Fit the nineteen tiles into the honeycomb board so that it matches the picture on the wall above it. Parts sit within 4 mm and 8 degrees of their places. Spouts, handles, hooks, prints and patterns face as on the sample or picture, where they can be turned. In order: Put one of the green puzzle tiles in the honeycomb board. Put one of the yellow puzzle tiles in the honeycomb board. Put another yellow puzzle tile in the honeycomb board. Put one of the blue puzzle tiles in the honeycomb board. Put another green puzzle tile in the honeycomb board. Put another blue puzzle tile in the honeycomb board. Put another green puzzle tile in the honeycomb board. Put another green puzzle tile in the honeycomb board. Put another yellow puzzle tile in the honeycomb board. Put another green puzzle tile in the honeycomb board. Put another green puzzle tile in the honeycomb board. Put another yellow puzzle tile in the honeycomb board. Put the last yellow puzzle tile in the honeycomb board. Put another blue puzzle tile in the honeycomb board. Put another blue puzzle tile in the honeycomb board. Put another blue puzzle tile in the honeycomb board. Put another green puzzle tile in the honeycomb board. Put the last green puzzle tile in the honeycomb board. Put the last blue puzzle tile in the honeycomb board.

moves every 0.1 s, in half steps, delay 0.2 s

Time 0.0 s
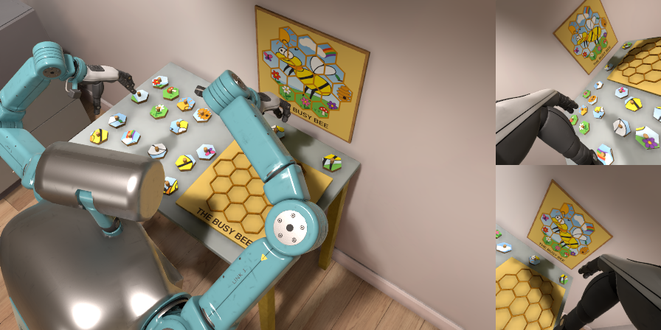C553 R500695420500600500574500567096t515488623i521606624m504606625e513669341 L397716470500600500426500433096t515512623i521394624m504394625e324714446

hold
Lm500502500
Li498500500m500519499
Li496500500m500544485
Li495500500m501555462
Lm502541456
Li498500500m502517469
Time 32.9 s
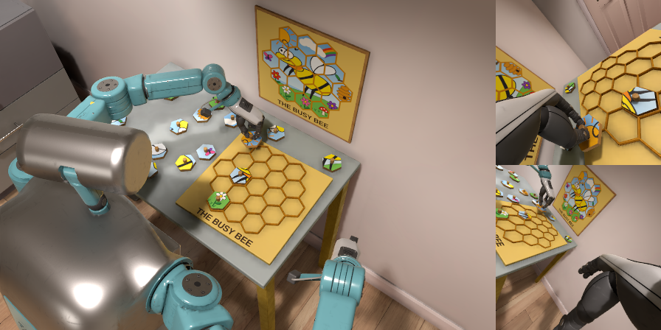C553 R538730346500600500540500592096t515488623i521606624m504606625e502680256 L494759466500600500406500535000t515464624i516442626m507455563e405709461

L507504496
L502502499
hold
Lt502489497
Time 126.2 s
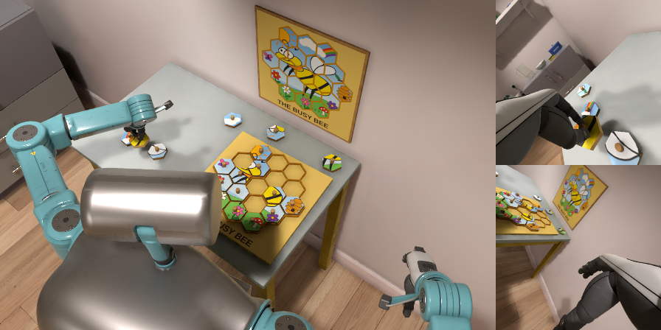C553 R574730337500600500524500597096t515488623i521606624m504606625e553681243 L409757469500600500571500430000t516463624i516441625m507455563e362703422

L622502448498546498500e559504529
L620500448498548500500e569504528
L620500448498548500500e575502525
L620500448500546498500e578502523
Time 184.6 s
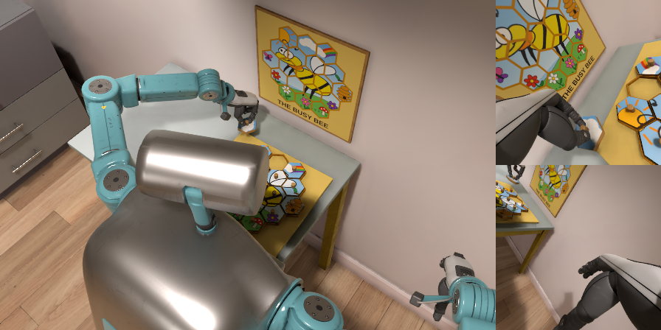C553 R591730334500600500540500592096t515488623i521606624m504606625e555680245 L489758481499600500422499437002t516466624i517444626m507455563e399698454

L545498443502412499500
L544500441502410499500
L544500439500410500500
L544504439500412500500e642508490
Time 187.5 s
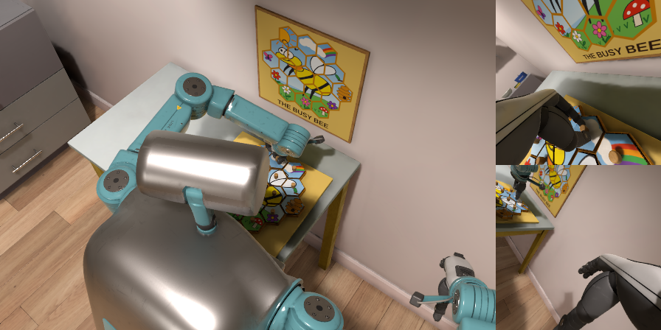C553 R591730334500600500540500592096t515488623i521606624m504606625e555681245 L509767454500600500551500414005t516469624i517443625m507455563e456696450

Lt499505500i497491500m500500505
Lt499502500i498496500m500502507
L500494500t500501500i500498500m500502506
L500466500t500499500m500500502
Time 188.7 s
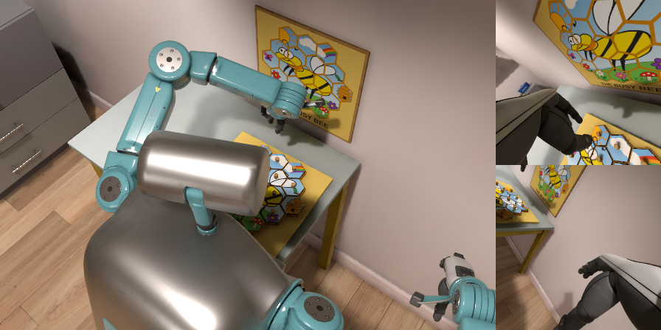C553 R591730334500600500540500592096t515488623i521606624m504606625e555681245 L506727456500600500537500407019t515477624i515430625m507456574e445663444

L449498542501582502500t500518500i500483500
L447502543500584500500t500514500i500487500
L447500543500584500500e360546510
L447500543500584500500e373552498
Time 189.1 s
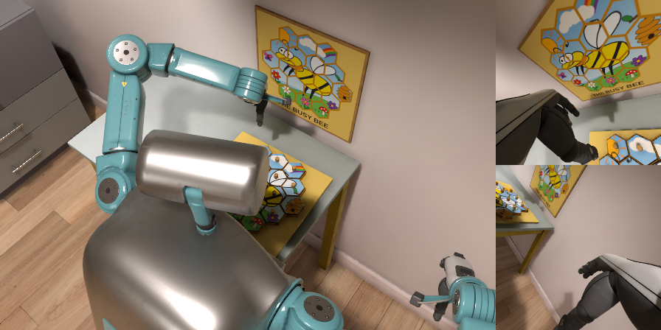C553 R591730334500600500540500592096t515488623i521606624m504606625e555680245 L496725465500600500480500402050t515497624i515409625m507456574e418667450

L449500542500582500500e386556491
L449500542500582500500e403558486
L449500542500582500500e426550484
L449500542500580500500
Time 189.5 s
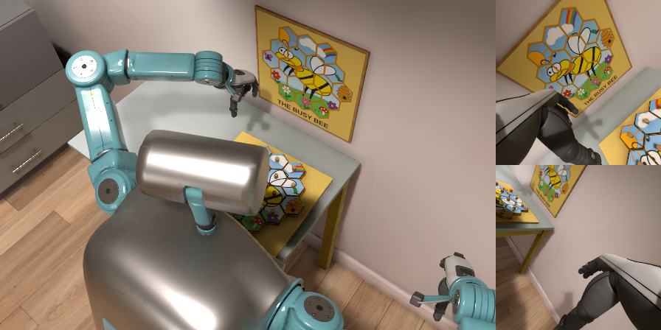C553 R590730334500600500540500592096t515488623i521606624m504606625e555680245 L483725474500600500423500436055t515501624i515406625m507456574e394678448

L450500540500578500500
L456500536502572501500
L463500531502562501500
L476500519500542500500
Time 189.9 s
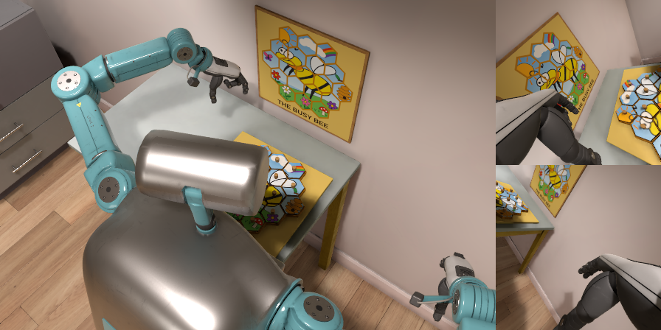C553 R590730334500600500540500592096t515488623i521606624m504606625e555680245 L474725482500600500402500479055t515501624i515406625m507456574e387685447

L488500509500522500500
hold
hold
hold
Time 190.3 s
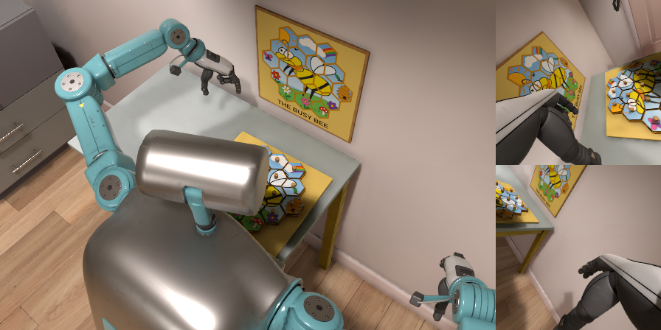C553 R591730334500600500540500592096t515488623i521606624m504606625e555680245 L471725485500600500400500499055t515501624i515406625m507456574e388686448

hold
hold
hold
hold
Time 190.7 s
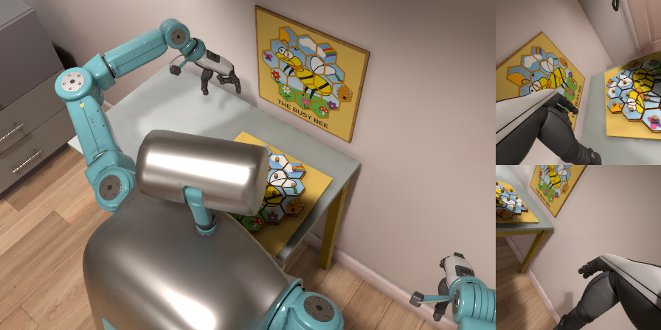C553 R591730334500600500540500592096t515488623i521606624m504606625e555680245 L471725485500600500400500499055t515501624i515406625m507456574e388686448

hold
hold
hold
hold
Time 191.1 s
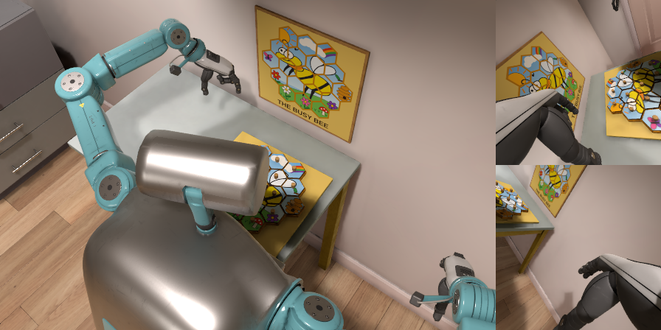C553 R591730334500600500540500592096t515488623i521606624m504606625e555680245 L471725485500600500400500499055t515501624i515406625m507456574e388686448

done
